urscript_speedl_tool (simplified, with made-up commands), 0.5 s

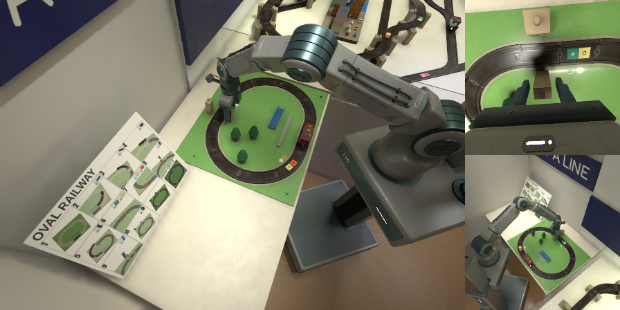R 4 758 661, 2 100 -1, 38 0 92, 52. Base. Camera 1617, 2 86 51, 100 -2 0

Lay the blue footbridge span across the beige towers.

speedl(in_tool([-0.026, 0.012, -0.100, 0.00, 0.00, -0.20]), a=5)
rq_move(134)
set_base([0.000, 0.000, 0.000])
